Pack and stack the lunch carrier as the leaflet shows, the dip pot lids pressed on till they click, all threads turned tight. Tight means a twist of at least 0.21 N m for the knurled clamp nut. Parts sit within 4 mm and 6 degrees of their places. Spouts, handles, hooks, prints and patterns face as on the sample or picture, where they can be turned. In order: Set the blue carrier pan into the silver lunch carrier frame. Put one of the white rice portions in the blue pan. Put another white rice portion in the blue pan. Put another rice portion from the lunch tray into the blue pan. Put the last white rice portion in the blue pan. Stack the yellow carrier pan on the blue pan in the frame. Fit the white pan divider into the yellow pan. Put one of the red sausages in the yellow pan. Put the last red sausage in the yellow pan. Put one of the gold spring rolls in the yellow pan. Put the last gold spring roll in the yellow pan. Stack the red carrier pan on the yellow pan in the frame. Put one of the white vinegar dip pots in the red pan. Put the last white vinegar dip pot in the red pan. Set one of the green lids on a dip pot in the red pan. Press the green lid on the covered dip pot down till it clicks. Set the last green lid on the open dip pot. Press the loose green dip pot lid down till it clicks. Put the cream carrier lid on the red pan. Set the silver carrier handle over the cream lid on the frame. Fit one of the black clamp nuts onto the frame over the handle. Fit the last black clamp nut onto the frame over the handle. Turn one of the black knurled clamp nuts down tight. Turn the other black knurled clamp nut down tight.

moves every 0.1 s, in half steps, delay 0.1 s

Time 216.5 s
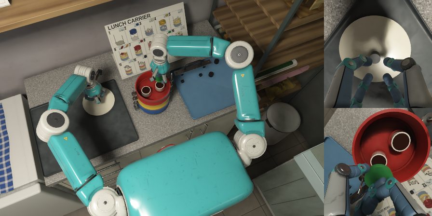C564 R496737408500600500458500591047t500472622i483500578m500533626r511500602e567674390 L417772402500600501591500541031t500522623i523500623m500477623r478500623e406697333

R501512497
hold
hold
hold
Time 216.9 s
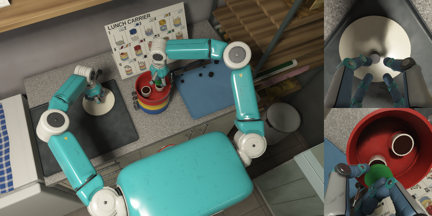C564 R496742407500600500458500591047t500472622i483500578m500533626r511500602e567676391 L417772402500600501591500541031t500522623i523500623m500477623r478500623e406697333

hold
R503516497
R503534495
R503536497
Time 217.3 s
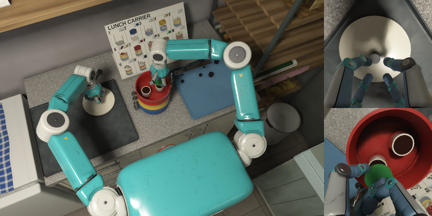C564 R496743407500600500458500591047t500472622i483500578m500533626r511500602e567676392 L417772402500600501591500541031t500522623i523500623m500477623r478500623e406697333

R501528497
R501520497e494504502
R499512498
R499504498
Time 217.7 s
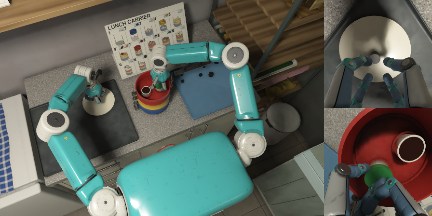C564 R497751407500600499458501591047t500472622i483500578m500533626r511500602e566679393 L417772402500600501591500541031t500522623i523500623m500477623r478500623e406697333

hold
hold
Rt500494500m500502499
hold
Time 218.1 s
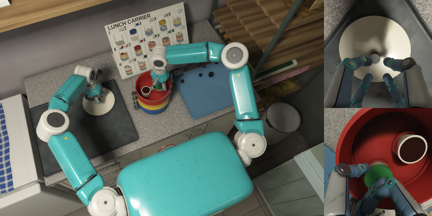C564 R497752407500600500458500591047t500472622i483500578m500533626r511500602e566679393 L417772402500600501591500541031t500522623i523500623m500477623r478500623e406697333

Rt500494500m500502499
Rt500493500m500502499
Rt500495501m500502499
Rt500497501
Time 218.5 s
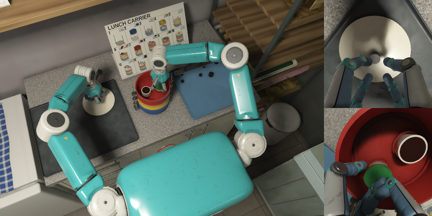C564 R497752407500600500458500591056t500465622i483500578m500535625r511500602e566679393 L417772402500600501591500541031t500522623i523500623m500477623r478500623e406697333

Rm500500499
Rm500499499
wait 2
R497506497t500501500r501500499
R494516495
R494518495
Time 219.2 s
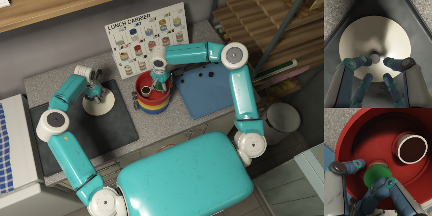C564 R496752407500600500458500591059t500462623i483500578m500535623r511500602e566679393 L417772402500600501591500541031t500522623i523500623m500477623r478500623e406697333

R499514496
R501514497
R501518497
R501522497
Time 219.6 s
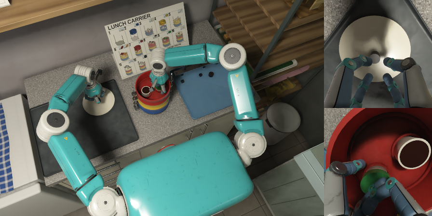C564 R496755407500600500458500591059t500463623i483500578m500535623r511500601e565681393 L417772402500600501591500541031t500522623i523500623m500477623r478500623e406697333

R499526498r500500501
R499526496i500500501
Ri500500501
Rr500500501
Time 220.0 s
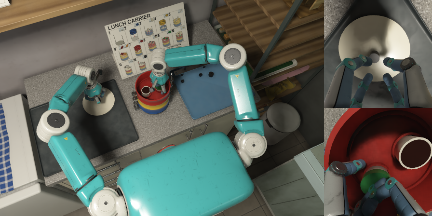C564 R496756407499600501458499591058t500463623i483500577m500535623r511500599e565681394 L417772401500600501591500541031t500522623i523500623m500477623r478500623e406697333

Ri500500501
R499520496
R499500496
R499472496
R501432497500500500500e508466485
R510400497
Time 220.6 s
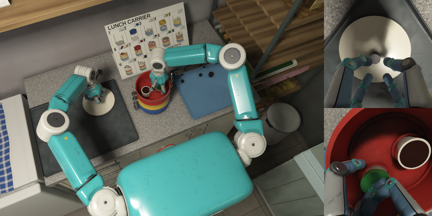C564 R495754407500600500458500591058t500463623i483500577m500535623r510500601e565681393 L417772402500600500591500541031t500522623i523500623m500477623r478500623e406697333

R533400498500498500500
R558420503500494500500
R584452507500492500500
R601480508500490500500e594490494
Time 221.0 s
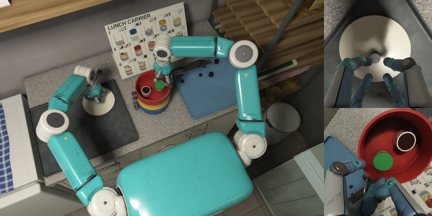C564 R502734407500600500456500590058t500463623i483500577m500535623r510500602e573672390 L417772402500600501591500541031t500522623i523500623m500477623r478500623e406697333

R607494509500490500500e598496491
R607496509499490498500e598504486
R607498509499490498500e595510483
R607500509499488498500e595514477
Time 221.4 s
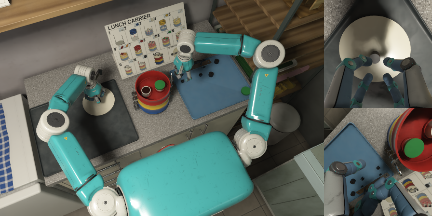C564 R525732410500600500450500586058t500463623i483500577m500535623r510500602e594671388 L417772402500600501591500541031t500522623i523500623m500477623r478500623e406697333

R607498509500488500500e592516472
R607498509500490500500e589520468
R607498509499490498500e583522464
R607500509499490498500e575524460
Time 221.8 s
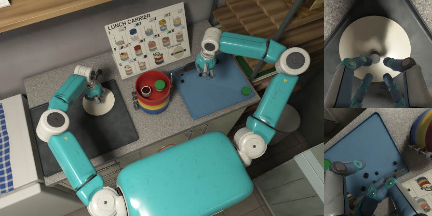C564 R548732412499600500442499582058t500463623i483500577m500535623r510500602e615675382 L417772402500600501591500541031t500522623i523500623m500477623r478500623e406697333

R605500509500490500500
R605502509500490500500
R607510509499490498500
R605518509499490498500
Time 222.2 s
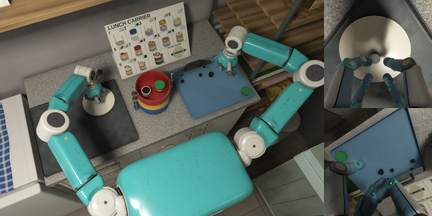C564 R572733415499600500436500577058t500463623i483500577m500535623r510500602e631681372 L417772402500600501591500541031t500522623i523500623m500477623r478500623e406697333

R601528508500490500500
R597538508500490500500
R590552508502492499500
R582564508501494497500
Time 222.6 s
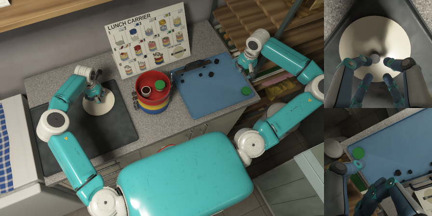C564 R594739417499600500430500572058t500463623i483500577m500535623r510500602e642688362 L417772402500600501591500541031t500522623i523500623m500477623r478500623e406697333

R567578506499494498500
R551588503500494500500
R534596500
R519594500
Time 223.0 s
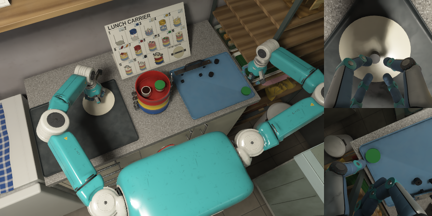C564 R609756419500600500427500568058t500463623i483500577m500535623r510500602e647692357 L417772402500600501591500541031t500522623i523500623m500477623r478500623e406697333

R508574500
R502548499
R501524497
R501510497
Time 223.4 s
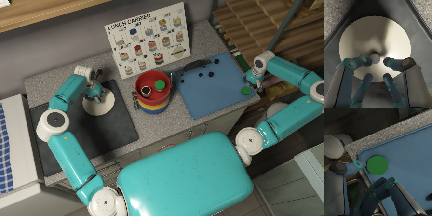C564 R611773419500600500427500568058t500463623i483500577m500535623r510500602e646694360 L417772402500600501591500541031t500522623i523500623m500477623r478500623e406697333

hold
hold
hold
hold
R500508500t500499500i500500502
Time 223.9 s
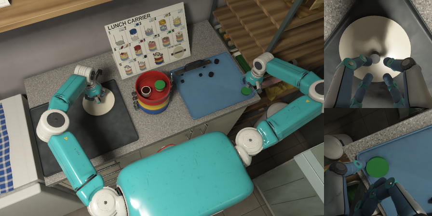C564 R611775419500600500427500568058t500463623i483500577m500535623r510500602e646694360 L417772402500600501591500541031t500522623i523500623m500477623r478500623e406697333

R502522499
R502530499e492498513
R501532497
R499524498502498499500
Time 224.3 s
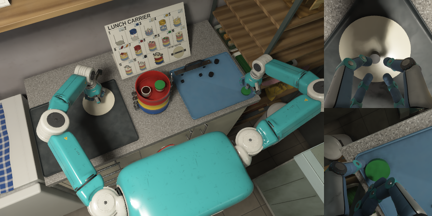C564 R612780419500600500427500568059t500462623i483500577m500535623r510500602e645694362 L417772402500600501591500541031t500522623i523500623m500477623r478500623e406697333

R501518497
R501508497500500500500
hold
hold
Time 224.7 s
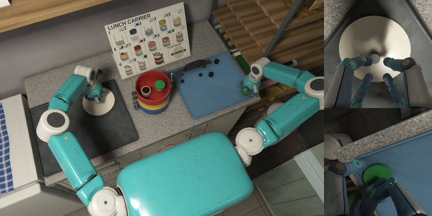C564 R612784419500600500426500568059t500462623i483500577m500535623r510500602e644694364 L417772402500600501591500541031t500522623i523500623m500477623r478500623e406697333

Rt500505500m500497500r502500500
Rm500498501
Rt500505501m500498501r501500501
Rt500505500m500498501r501500501
Rm500498501
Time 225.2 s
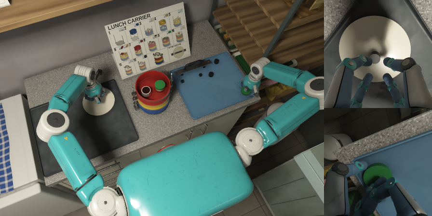C564 R612784419500600500427500568053t500467623i483500578m500533624r510500603e644694364 L417772402500600501591500541031t500522623i523500623m500477623r478500623e406697333

Rm500498501r501500501
Rt500501500m500497500
Rt500502500
Rt500503499m500496500
Rt500505498
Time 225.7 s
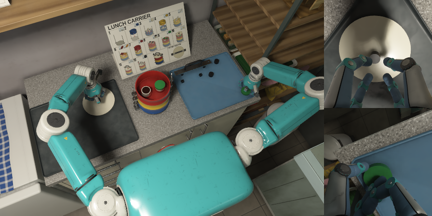C564 R612784419500600500427500568048t500470623i483500578m500531625r510500606e644694364 L417772402500600501591500541031t500522623i523500623m500477623r478500623e406697333

hold
hold
R500474500t500504499
R500448500t500503499
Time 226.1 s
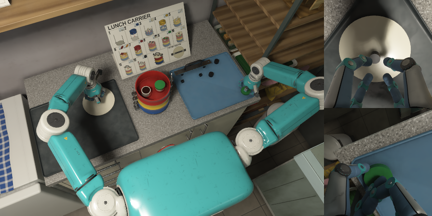C564 R612783419500600500427500568047t500472622i483500578m500532626r510500606e644694364 L417772402500600501591500541031t500522623i523500623m500477623r478500623e406697333

R497420497
R492402496
R484394497500502500500
R475396495
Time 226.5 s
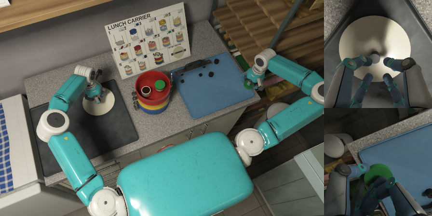C564 R610765419500600500427500568047t500472622i483500578m500532626r510500606e646693359 L417772402500600501591500541031t500522623i523500623m500477623r478500623e406697333

R465400494498502501500
R454404493498504501500
R441414491500506500500
R427424489500506500500
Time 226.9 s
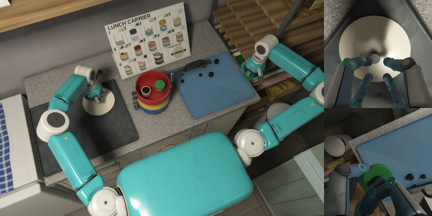C564 R602744418500600500428500570047t500472622i483500578m500532626r510500606e646691358 L417772402500600501591500541031t500522623i523500623m500477623r478500623e406697333

R416436486500508500500e466468533
R408448487500508500500
R404460486500508500500
R401472485500508500500
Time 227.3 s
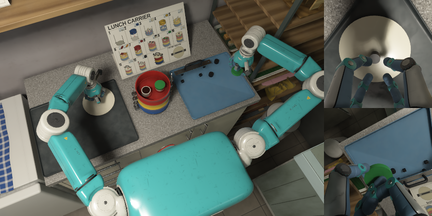C564 R583731415500600500432500574047t500472622i483500578m500532626r510500606e639684365 L417772402500600501591500541031t500522623i523500623m500477623r478500623e406697333

R397482484501510502500
R397490484501510502500e436468543
R397494484500508500500e431466540
R397496484500508500500e424470538
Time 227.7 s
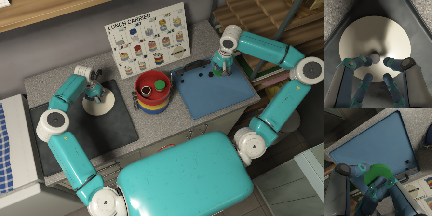C564 R560728412501600500438500578047t500472622i483500578m500532626r510500606e626677375 L417772402500600501591500541031t500522623i523500623m500477623r478500623e406697333

R395498485501510502500e421478537
R397496484501510502500e418480532
R397496484501508502500e412480527
R397496484501508502500e409484524
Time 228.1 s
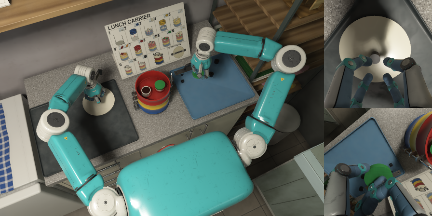C564 R537728409501600500443500582047t500472622i483500578m500532626r510500606e608672383 L417772402500600501591500541031t500522623i523500623m500477623r478500623e406697333

R397498484500508500500e405488519
R397500484500510500500e404492515
R397502484501510502500e404496509
R396504482501508502500e403502503
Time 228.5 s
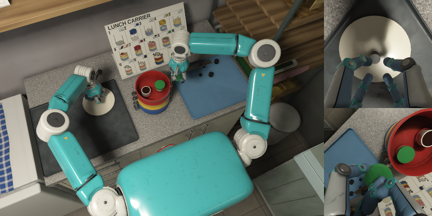C564 R514729405501600500449500586047t500472622i483500578m500532626r510500606e587669388 L417772402500600501591500541031t500522623i523500623m500477623r478500623e406697333

R398508481501508502500e401508499
R399512483501508502500e402512495
R404526486500508500500
R414536487500508500500
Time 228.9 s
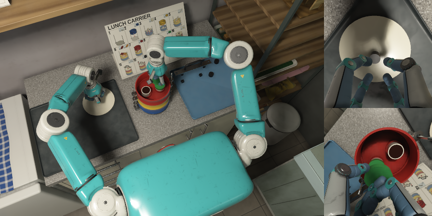C564 R491732402500600500455500589047t500472622i483500578m500532626r510500606e565670387 L417772402500600501591500541031t500522623i523500623m500477623r478500623e406697333

R443540491
R473538494503502501500
R492524496
R499510498
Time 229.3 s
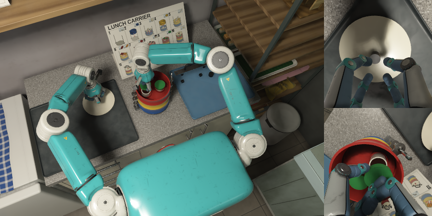C564 R480741400500600500458500591047t500472622i483500578m500532626r510500606e551676387 L417772402500600501591500541031t500522623i523500623m500477623r478500623e406697333

hold
hold
hold
R503516497
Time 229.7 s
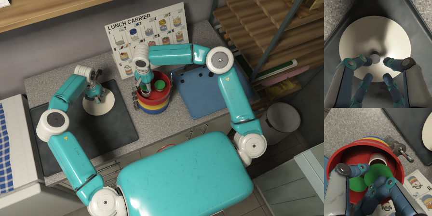C564 R480742400500600500458500591047t500472622i483500578m500532626r510500606e551677387 L417772402500600501591500541031t500522623i523500623m500477623r478500623e406697333

R503534497
R501536497e497512505
R501528497e497508503
R501520497e497508503
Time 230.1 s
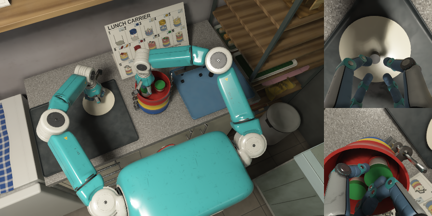C564 R480749400500600500458500591047t500472622i483500578m500532626r510500606e551679388 L417772402500600501591500541031t500522623i523500623m500477623r478500623e406697333

R501514497
R501506497
hold
hold
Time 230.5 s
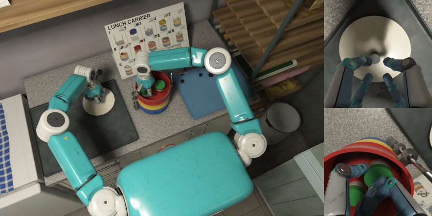C564 R480752400500600500458500591047t500472622i483500578m500532626r510500606e551680389 L417772402500600501591500541031t500522623i523500623m500477623r478500623e406697333

Rt500494500m500499500r503500497
Rm500499500
Rt500494500m500499500r503500497
Rt500494500m500501500r502500497
Rt500497500
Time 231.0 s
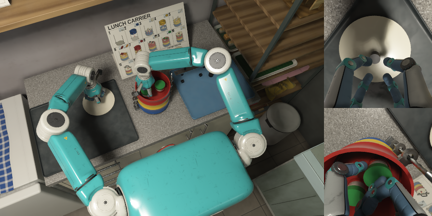C564 R480752400500600500458500591052t500466622i483500578m500532626r511500605e551680389 L417772402500600501591500541031t500522623i523500623m500477623r478500623e406697333

Rr502500497
Rr502500497
Rt500499501m500502499r502500497
Rr502500497
Rm500502499r503500497
Rm500502499r503500496
Rm500502499
R499498498m500501500r501500499 L500498500
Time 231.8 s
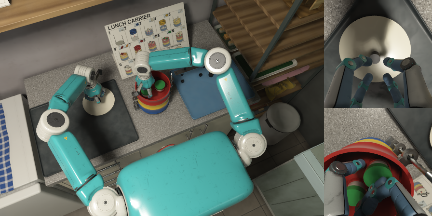C564 R480752400500600500458500591059t500462623i483500578m500535624r511500602e551680389 L417772402500600501591500541031t500522623i523500623m500477623r478500623e406697333

R497506497m500501500r501500499 L497508505
R494516495 L494520508
R495518497 L494530508
R497514499 L497534503
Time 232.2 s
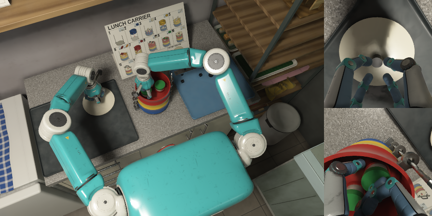C564 R479754399500600500458500591060t500462623i483500578m500536624r511500603e550681389 L416775403500600500591500541031t500522623i523500623m500477623r478500623e406699334

R499512498 L500528500
R501516496m500501500 L501520497
R501522496i500500501 L499510498
R501526496i500500501r500500501
